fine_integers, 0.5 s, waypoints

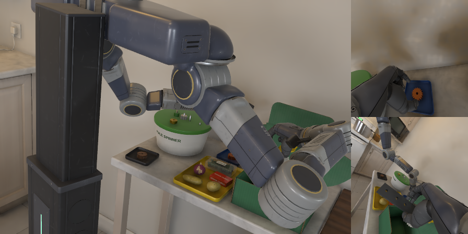R 392 -250 1052, 14 41 -90, 29 85 43, 27, tips 15 25 124, 24 68 125, 6 67 125, -10 43 56, -22 41 51. L 644 53 888, 17 -24 -95, -82 -58 0, 32, tips 15 -14 124, 15 -79 125, 6 -44 74, -10 -40 66, -22 -39 60. Base. Camera -530 -733 1518, 68 64 -37, 72 -69 12
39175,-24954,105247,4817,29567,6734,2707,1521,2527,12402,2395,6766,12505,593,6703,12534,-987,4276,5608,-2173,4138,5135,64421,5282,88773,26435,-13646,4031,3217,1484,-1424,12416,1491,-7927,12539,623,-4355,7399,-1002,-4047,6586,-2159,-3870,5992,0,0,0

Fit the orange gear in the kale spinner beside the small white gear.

39162,-24967,105276,4823,29544,6734,1213,1548,4129,11998,2333,6168,12376,541,5804,12256,-998,4302,5595,-2123,4113,5201,64606,4764,86075,26447,-13649,4053,3178,1495,-1479,12412,1494,-7940,12539,625,-4342,7334,-1005,-4051,6583,-2138,-3865,6000,3,7,-1
